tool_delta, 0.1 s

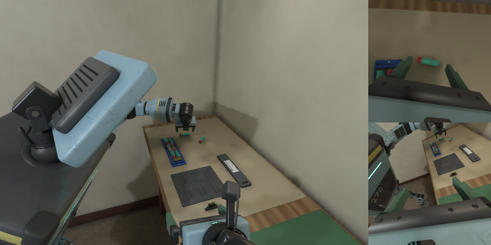R 19 376 303, -26 49 83, 96 10 24, 110. L -7 572 1056, -4 82 57, 100 1 6, 84. Base. Camera 623, -1 44 90, 100 2 0

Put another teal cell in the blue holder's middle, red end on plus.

R500500500 L499500503500500500500 B500500500
